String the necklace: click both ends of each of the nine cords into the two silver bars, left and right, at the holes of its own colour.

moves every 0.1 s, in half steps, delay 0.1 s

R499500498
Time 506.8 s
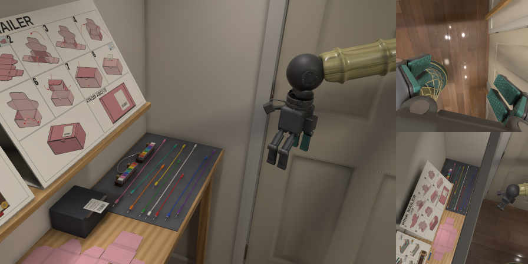C529 R562627449500600500565500576112e678540437

B503500500
B510500499
B519500497
R497502503 B528500496
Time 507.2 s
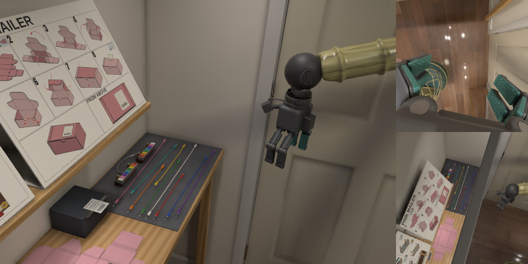C529 R560627451500600500565500576112e676540438

B538500495
B546500494
B553500493
B558499492
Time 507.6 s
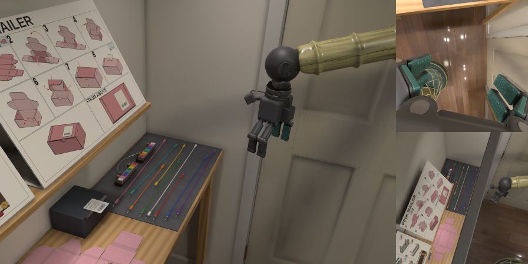C529 R549627463500600500566500575112e667540448

B563499491
B567500493
B568500493
B569499491
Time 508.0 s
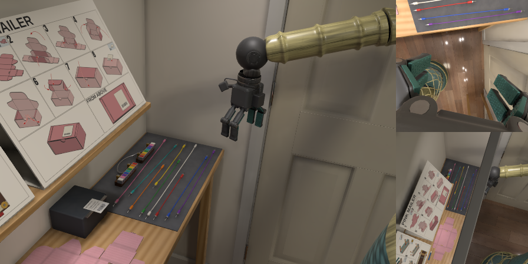C529 R530627487500600500568500573112e646540470

B567499491
B565499493
B561500494
B555500494
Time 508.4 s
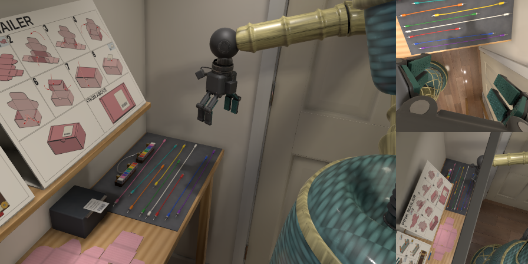C529 R514627508500600500570500571112e629540488

B548500493
B540500494
B532500496
B523500497
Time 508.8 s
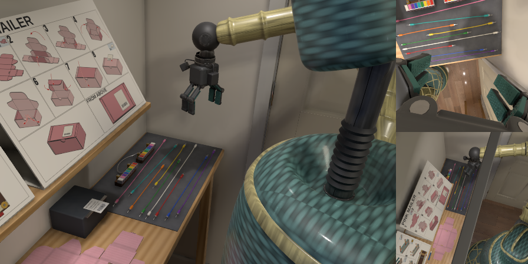C529 R504628522500600500571500570112e619540500

B514500498
hold
hold
hold
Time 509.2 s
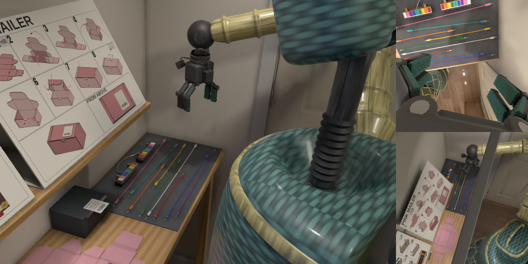C529 R503627524500600500571500570112e617540502

hold
hold
hold
hold
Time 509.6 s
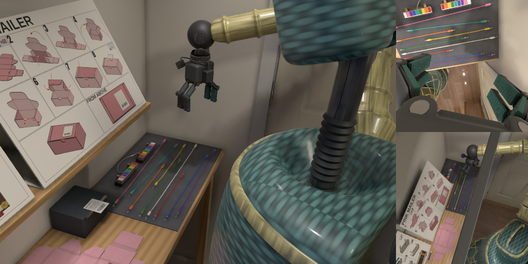C529 R503627524500600500571500570112e617540502

hold
hold
R496510487499490499500
R491526475497478497500
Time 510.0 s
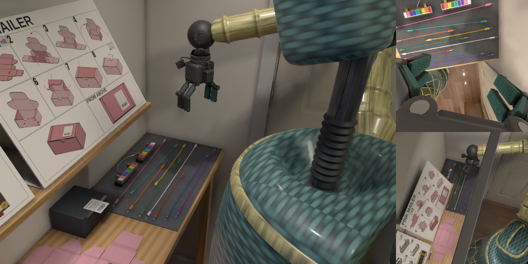C529 R502628523501600500569500572112e616540502

R473554465497468494500
R454580461496464493500e427512529
R443592461496464493500e411520533
R442590465494466494500e407520529
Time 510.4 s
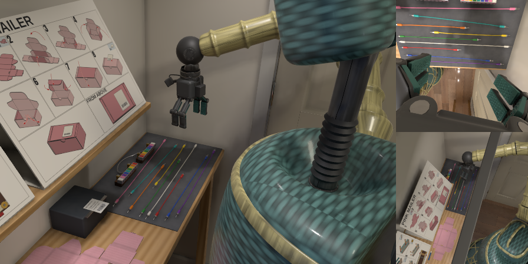C529 R495641516505600498552499586112e607542506

R453572471496470496500e421518521
R467550479497476497500e444516515
R483526489499486499500e472510509
hold
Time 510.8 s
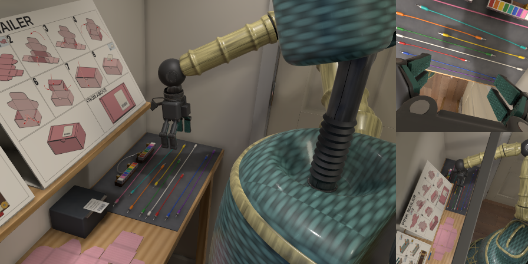C529 R486655511510599496532500595112e589546511

hold
hold
hold
hold
R500498500
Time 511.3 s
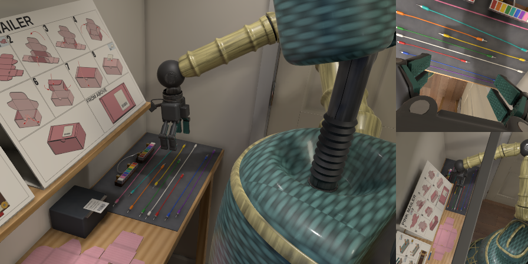C529 R486655511510599496532500595112e589546511

hold
Re503504497
hold
Re507512496
Re508514494
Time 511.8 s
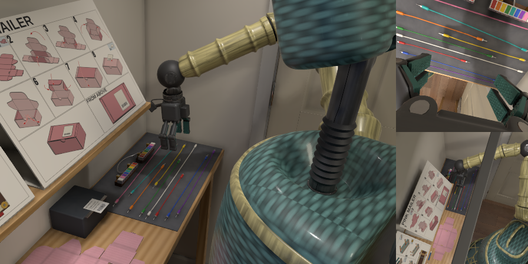C529 R486655511510599496532500595112e590547510

Re508516494
Re508516494
Re508520494
R500498500e510522493
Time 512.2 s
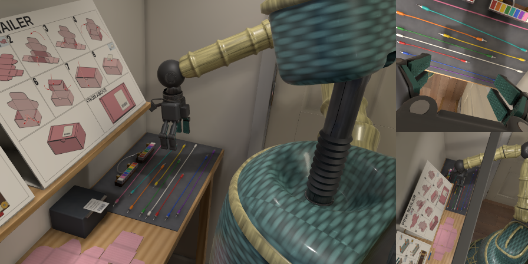C529 R486655511510599496532500595112e591550509

Re510522493
Re508524491
Re510526490
Re510528490
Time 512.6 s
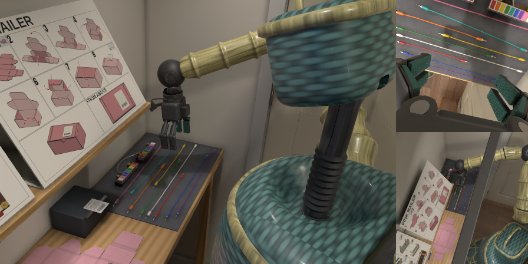C529 R486655511509599496532500595112e594557507

Re510528490
Re508528489
Re508530489
R499498499e508530489
